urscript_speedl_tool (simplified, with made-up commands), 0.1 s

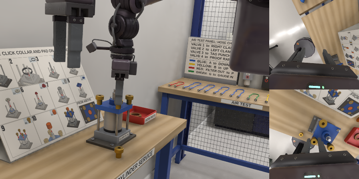R -30 214 824, 0 100 0, -1 0 100, 25. L -117 66 520, 0 100 0, -54 0 84, 62. Base. Camera 358, 2 21 98, 100 -8 0

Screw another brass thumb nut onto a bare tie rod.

right: speedl(in_tool([0.004, -0.003, 0.002, -0.01, 0.00, 0.26]), a=5)
right: rq_move(255)
left: speedl(in_tool([0.000, 0.000, 0.000, 0.00, 0.00, 0.00]), a=5)
left: rq_move(112)
set_base([0.000, 0.000, 0.00])
